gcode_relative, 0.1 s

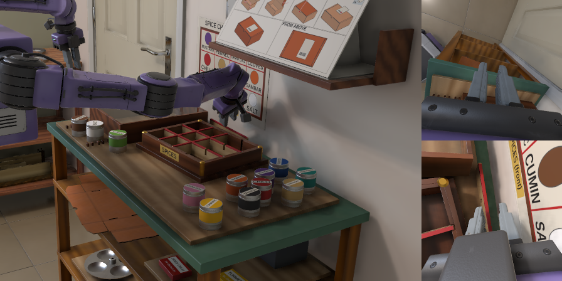R 745 -123 918, 39 52 -76, 90 -7 42, 26. L 479 395 1004, 19 7 -98, 98 8 20, 18. Base. Camera -349 -1414 1466, 59 73 -35, 79 -61 5

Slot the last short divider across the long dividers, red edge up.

T1 G91 G1 X0.1 Y0.2 Z-6.5
